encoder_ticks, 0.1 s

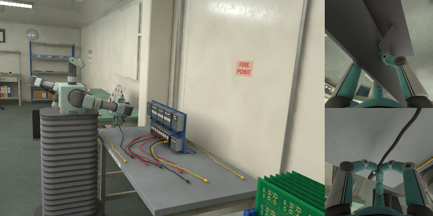R joints 75 -2 -83 93 111 -111 -53, 411 134 54, 0 12 -99, -100 -3 0, 4, tips 0 -13 132, 8 5 131, -6 5 131. L joints 78 147 -106 112 -122 68 -136, -64 678 51, -2 25 -97, 3 -97 -25, 0, tips 0 7 146, 5 -6 146, -4 -6 145. Torso joints 373. Base. Camera -179 -2113 650, 40 90 -18, 91 -40 6
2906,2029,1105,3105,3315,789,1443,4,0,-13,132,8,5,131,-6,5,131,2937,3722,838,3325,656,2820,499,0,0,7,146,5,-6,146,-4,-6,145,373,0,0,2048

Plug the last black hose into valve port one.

2923,2047,1103,3119,3327,793,1483,0,0,-9,130,5,3,129,-4,2,129,2933,3726,844,3330,656,2822,501,57,0,-31,114,-35,21,97,34,20,99,373,0,0,2048
